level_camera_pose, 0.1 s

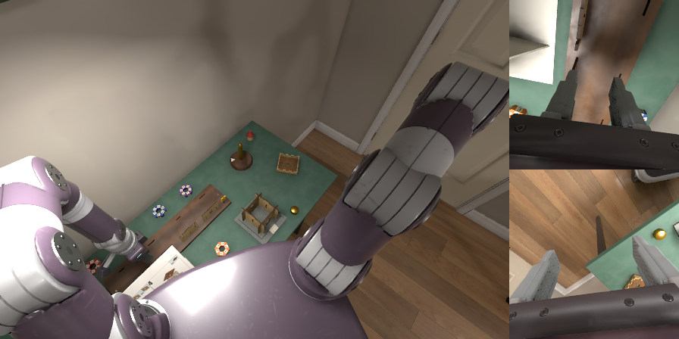R 380 700 369, 0 100 0, -94 0 -34, 94. L -370 837 202, 1 100 2, -78 -1 62, 42. Base. Camera 1750, 0 84 54, 100 0 0
R595675342500600500406500466094 L407709300501600502422499562042 B500500500

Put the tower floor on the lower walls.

L396711293500600500421499562042
